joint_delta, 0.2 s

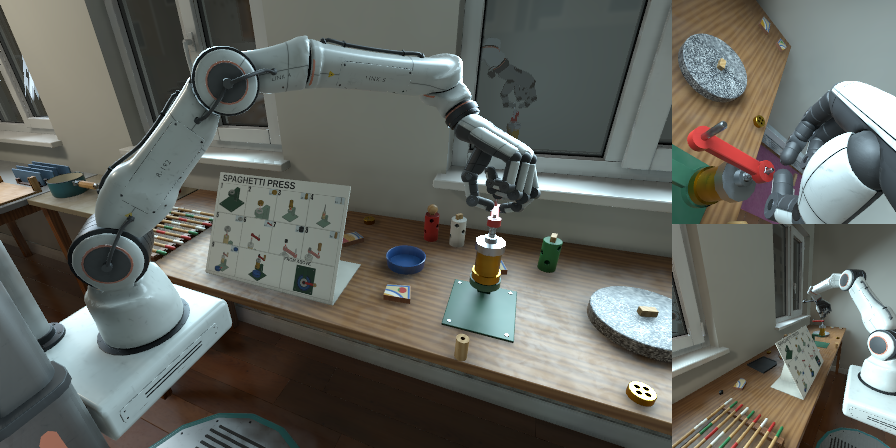R joints 45 37 63 -68 83 35, 457 -603 1064, -31 -2 -95, -10 -99 6, 0, tips 25 51 153, 26 81 155, 9 62 104, -14 57 92, -30 56 83. Torso joints 503. Base. Camera -248 -620 1397, 78 42 -46, 44 -89 -7

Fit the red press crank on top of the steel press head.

R500502506501493508502t499499502i499503502m500500502r500500502l500499502 B500500500
